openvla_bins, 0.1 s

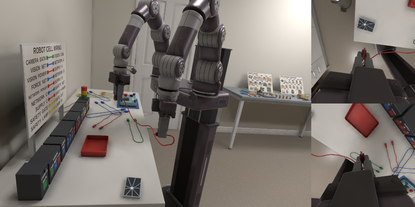R -187 -29 976, -13 95 29, -86 -26 45, 11. L 22 99 665, -12 95 30, -9 -31 95, 11. Base. Camera 1322, 12 -95 -29

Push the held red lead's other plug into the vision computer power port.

135 129 124 124 151 135 0 137 129 123 131 105 120 0 128 128 128
